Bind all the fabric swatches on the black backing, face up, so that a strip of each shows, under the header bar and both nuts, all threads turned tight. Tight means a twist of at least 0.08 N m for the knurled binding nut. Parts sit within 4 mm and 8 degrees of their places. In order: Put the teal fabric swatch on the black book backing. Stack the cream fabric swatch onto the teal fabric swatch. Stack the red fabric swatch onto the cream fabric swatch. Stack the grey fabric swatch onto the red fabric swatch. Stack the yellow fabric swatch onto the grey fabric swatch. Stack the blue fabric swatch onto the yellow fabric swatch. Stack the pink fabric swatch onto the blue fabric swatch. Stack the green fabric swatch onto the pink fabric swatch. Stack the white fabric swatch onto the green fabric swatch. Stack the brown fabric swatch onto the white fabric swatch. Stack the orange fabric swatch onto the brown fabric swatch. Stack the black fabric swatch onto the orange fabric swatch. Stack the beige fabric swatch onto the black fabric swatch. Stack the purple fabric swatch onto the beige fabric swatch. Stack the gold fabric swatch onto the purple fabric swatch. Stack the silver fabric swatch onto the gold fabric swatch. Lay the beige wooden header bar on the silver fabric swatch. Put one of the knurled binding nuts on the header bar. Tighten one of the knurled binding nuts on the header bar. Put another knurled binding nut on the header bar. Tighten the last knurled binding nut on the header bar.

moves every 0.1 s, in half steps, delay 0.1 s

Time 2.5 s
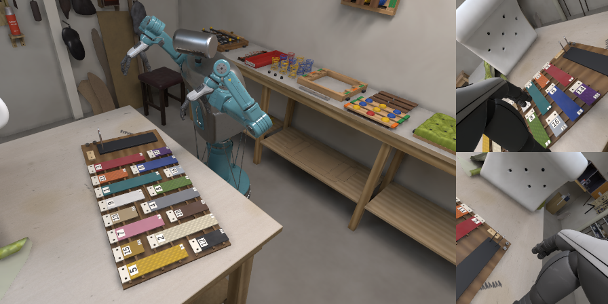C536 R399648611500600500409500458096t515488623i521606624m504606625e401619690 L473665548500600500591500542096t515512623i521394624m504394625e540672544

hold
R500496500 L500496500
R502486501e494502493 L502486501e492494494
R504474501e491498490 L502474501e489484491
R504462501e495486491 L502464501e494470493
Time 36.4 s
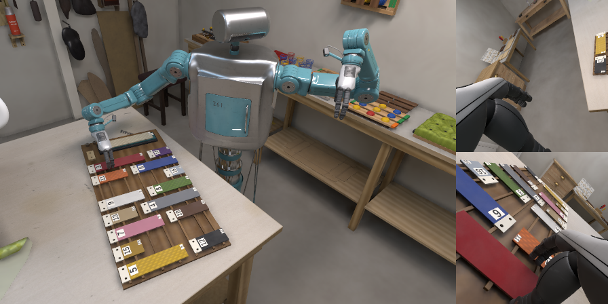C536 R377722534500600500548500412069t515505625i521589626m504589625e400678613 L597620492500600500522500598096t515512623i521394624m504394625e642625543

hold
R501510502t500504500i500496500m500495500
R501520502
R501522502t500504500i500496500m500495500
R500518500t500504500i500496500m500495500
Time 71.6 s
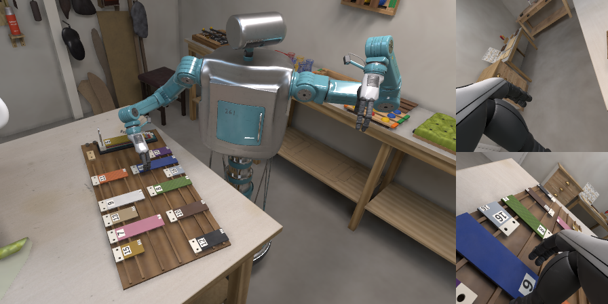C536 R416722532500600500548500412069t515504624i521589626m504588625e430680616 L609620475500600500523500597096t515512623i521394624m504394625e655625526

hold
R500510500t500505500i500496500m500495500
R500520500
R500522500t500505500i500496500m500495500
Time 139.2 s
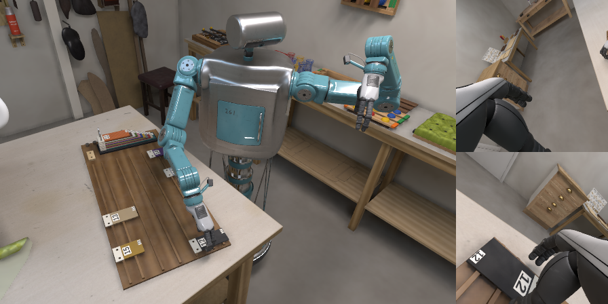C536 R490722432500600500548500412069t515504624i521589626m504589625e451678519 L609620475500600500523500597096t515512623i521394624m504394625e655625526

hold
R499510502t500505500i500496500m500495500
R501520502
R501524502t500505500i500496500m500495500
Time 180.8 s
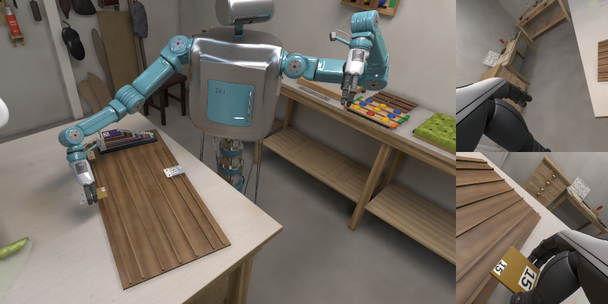C536 R383709466500600500547500412052t515512624i521579625m504580625e406651545 L597606486500600500523500597096t515512623i521394624m504394625e643609539

hold
hold
hold
hold
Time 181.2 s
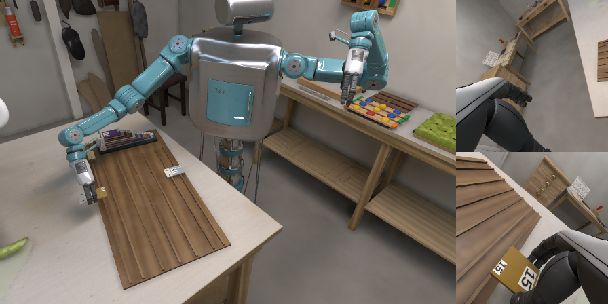C536 R383709466500600500547500412052t515512624i521579625m504580625e406651545 L597605486500600500523500597096t515512623i521394624m504394625e643609539

hold
R497496518
R494492539
R489488565
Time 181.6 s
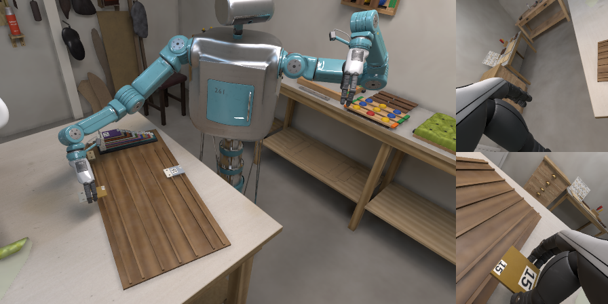C536 R382708470499600500547500412052t515512624i521579625m504580625e404654550 L597605486500600500523500597096t515512623i521394624m504394625e643609539

R486482583
R484480596
R485478600
R485478602
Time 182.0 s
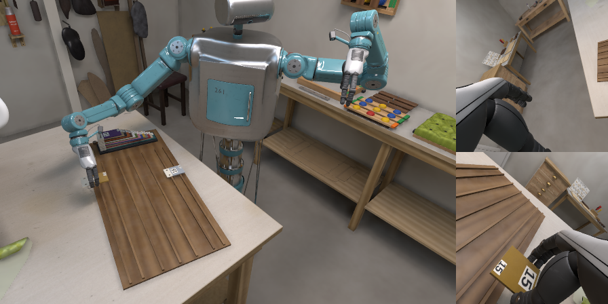C536 R379704489499600499547500412052t515512624i521579625m504580625e398661571 L597605487500600500523500597096t515512623i521394624m504394625e643609539

R483478602
R483478601
R483478601501498498500
R485478602t503528495i498482497m501490498
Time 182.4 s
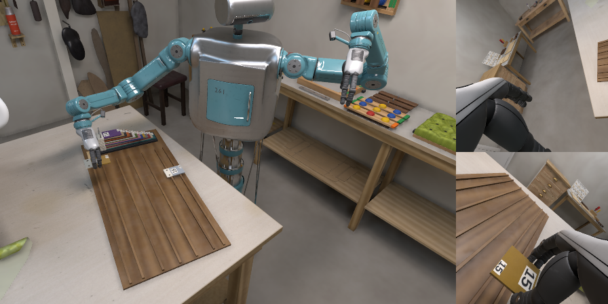C536 R375699511500600499548500412052t515512624i521579625m504580625e395660592 L597605487500600500523500597096t515512623i521394624m504394625e643609539

R483478602
R483480602
R483480601e518498570
R483480601
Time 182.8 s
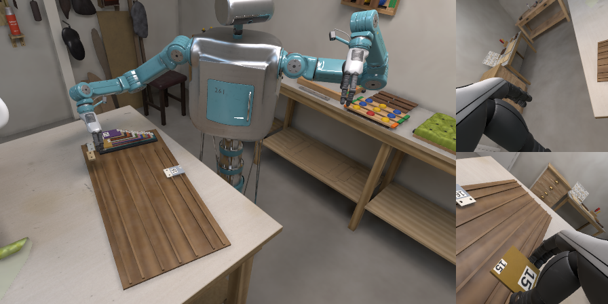C536 R372694532500600499548500412052t517512625i520579625m504579625e397658609 L597605487500600500523500597096t515512623i521394624m504394625e643609539

R483482602
R484486604
R483490602
R482498599
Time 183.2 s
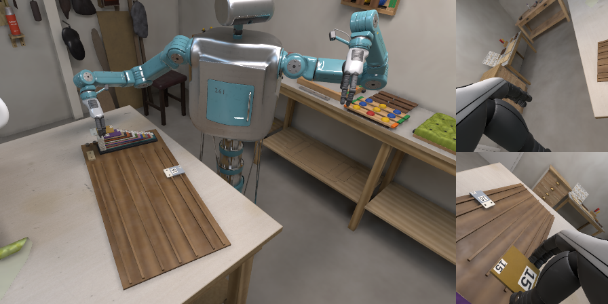C536 R368690554500600499548499412052t517512625i520579625m504579625e402658621 L597605487500600500523500597096t515512623i521394624m504394625e643609539

R484504590t500528494i500482497
R490510567
R494512543
R496510522
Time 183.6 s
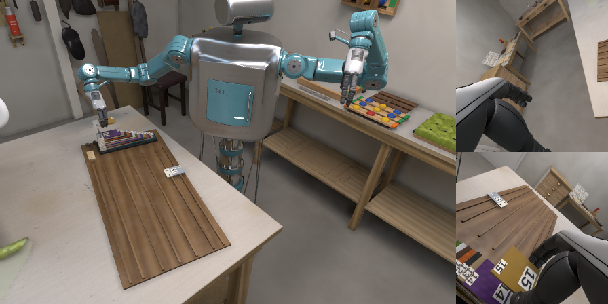C536 R365692569500600499548499412052t516512624i520579625m504579625e406658628 L597605487500600500523500597096t515512623i521394624m504394625e643609539

hold
hold
hold
R503514497500498500500
R503528495
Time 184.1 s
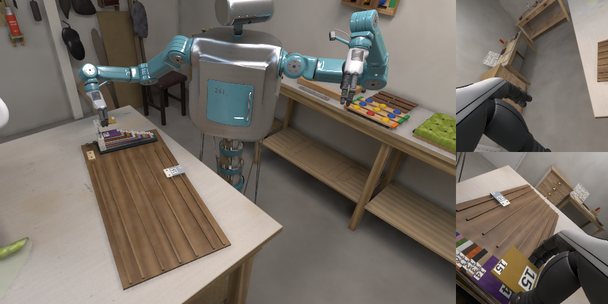C536 R365693570500600500548500412052t516512624i520579625m504579625e407658628 L597605487500600500523500597096t515512623i521394624m504394625e643609539

R503534495500498500500
R501534498
R502528499
R502518499
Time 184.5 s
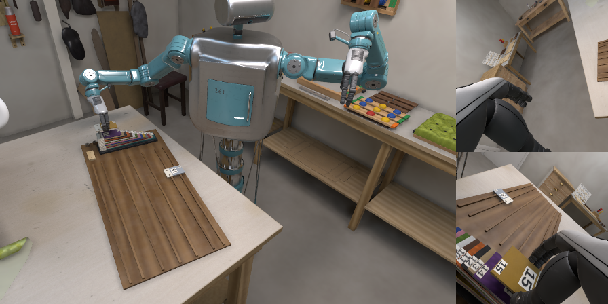C536 R366700569500600500549500413052t516512624i520579625m504579625e408660627 L597605487500600500523500597096t515512623i521394624m504394625e643609539

R500510500
hold
R500500500
hold
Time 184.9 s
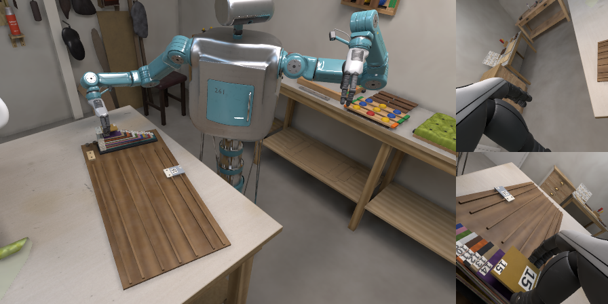C536 R366701569500600500549500413052t516512624i520579625m504579625e408660627 L597605487500600500523500597096t515512623i521394624m504394625e643609539

R500502500
R500514500
R500528500
R500530500
R500526500
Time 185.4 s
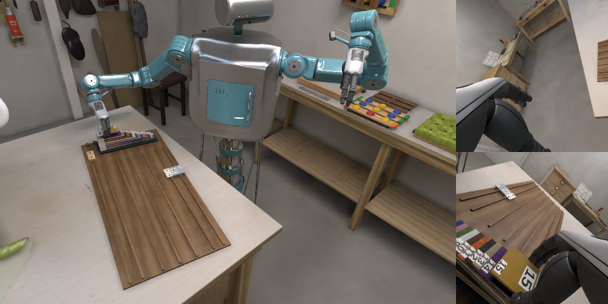C536 R366706569500600500549500413052t516512624i520579625m504579625e409661626 L597605487500600500523500597096t515512623i521394624m504394625e643609539

R500516500
hold
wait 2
R500500500t500514498i501491499m500495499
Rt500501500i500499500m500499500
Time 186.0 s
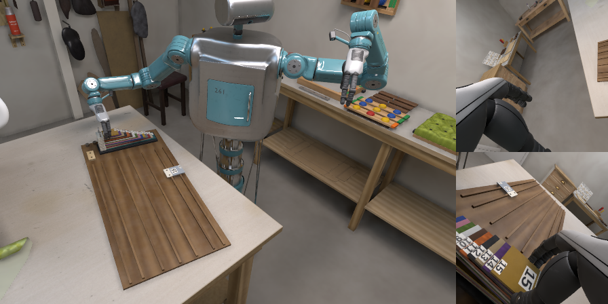C536 R366708569500600500549500413052t516512624i520579625m504579625e409662626 L597605487500600500523500597096t515512623i521394624m504394625e643609539

R500502500t500499500i500501500m500501500
Rt500499500i499502500m500502500
R500498500t500499500i499502500m500502500
R500494500t500498500i500503500m500503500
R503484503t500493500i500508500m500508500
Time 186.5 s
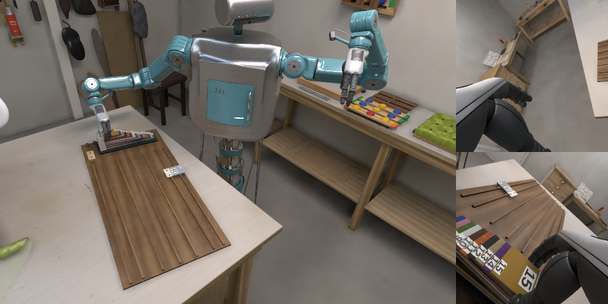C536 R366708569500600500549500413058t516509624i520582625m504582625e409662626 L597605487500600500523500597096t515512623i521394624m504394625e643609539

R513476509500502500500t500490500i501511500m500511500
R538486523t500493500
R564502534
R578512540
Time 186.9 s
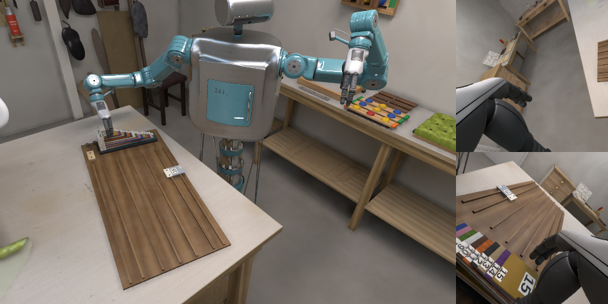C536 R371705572500600500548500413077t515500624i520592625m504592625e416663632 L597605486500600500523500597096t515512623i521394624m504394625e643609539

R583514543
R585518543
R580522540
R561536531
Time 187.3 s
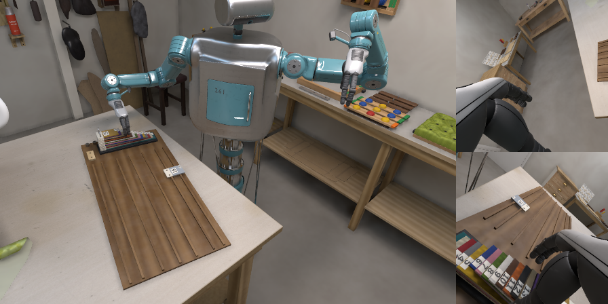C536 R389708581500600500548500412078t515500624i520593625m504593625e434665641 L597605487500600500523500597096t515512623i521394624m504394625e643609539

R540550522
R522548510
R510538506
R502520501
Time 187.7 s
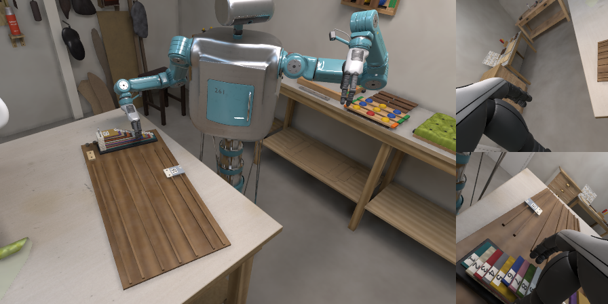C536 R396717585500600500548500413078t515500624i521593625m504593625e441666642 L597605487500600500523500597096t515512623i521394624m504394625e643609539

hold
hold
hold
Rt500506500i501495500m500495500
R498500501m500490500
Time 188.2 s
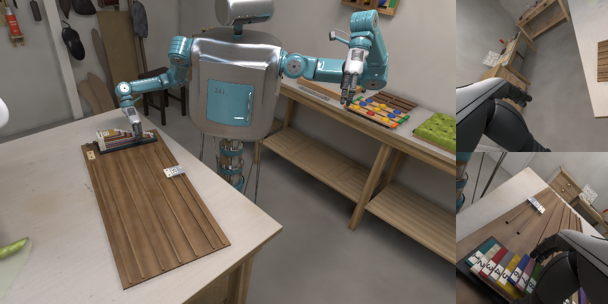C536 R396719585500600500548500413076t516501624i521592625m504592625e441666642 L597605487500600500523500597096t515512623i521394624m504394625e643609539

R499500502t500506500i500495500m500495500
R499500502t500505500i500494500m500499500
R499500502t499505500m500502500
R499500502t500503500i500498500m500498500
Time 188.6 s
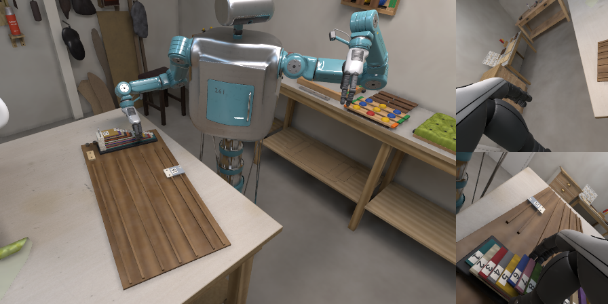C536 R396719586500600500548500413063t515508624i521585625m504587625e441666642 L597605487500600500523500597096t515512623i521394624m504394625e643609539

Rt500506500i500497500m500496499
Rt500511500i500494500m500494499
Ri500493500
Rt500499500i499500500m500499501
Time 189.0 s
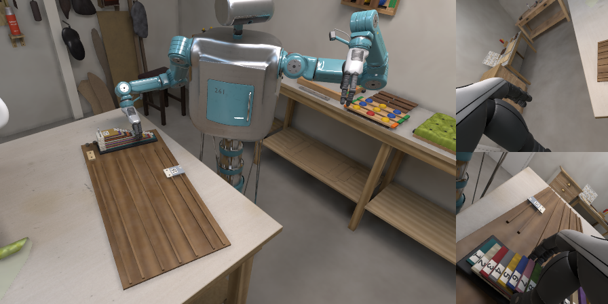C536 R396719586500600500548500413056t515512625i521583625m504583625e441666642 L597605487500600500523500597096t515512623i521394624m504394625e643609539

Rt500497500i500501500
R500500500t500497500
Rt500495500i500502500m499502500
Rt500494500i500505500m500506500
Ri500505500
hold
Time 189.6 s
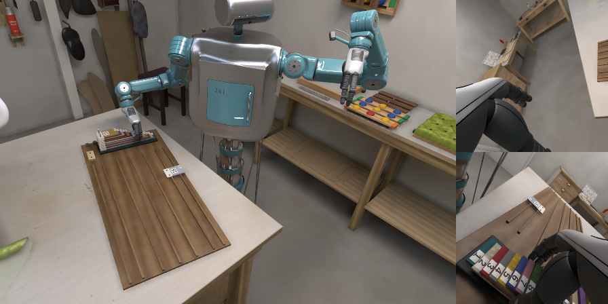C536 R396719586500600500548500413068t515505625i521588625m504589626e440666642 L597605487500600500523500597096t515512623i521394624m504394625e643609539

hold
hold
R500494500
R500476500
R503460497
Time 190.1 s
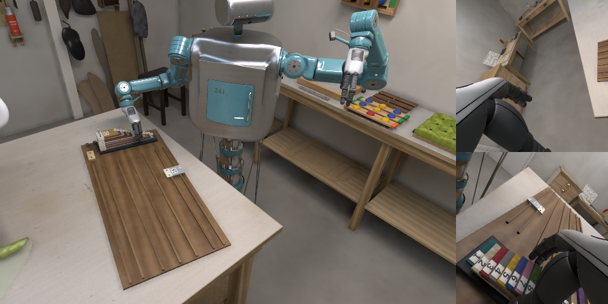C536 R396716586500600500548500413069t515505625i521589625m504589626e440665642 L597605487500600500523500597096t515512623i521394624m504394625e643609539

R519452478
R539456456
R559474436
R569492420e522528475
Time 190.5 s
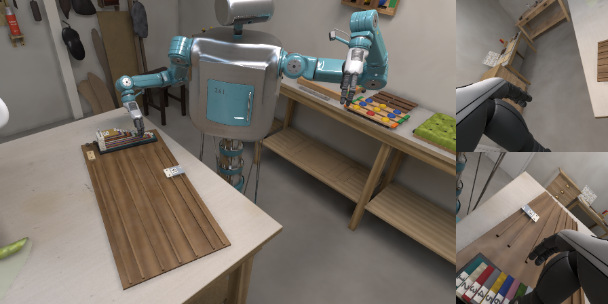C536 R404709578500600500549500413069t515505625i521589625m504589626e442665643 L597605487500600500523500597096t515512623i521394624m504394625e643609539

R571502411e510524476
R568506408e492516479
R561512406
R555516401
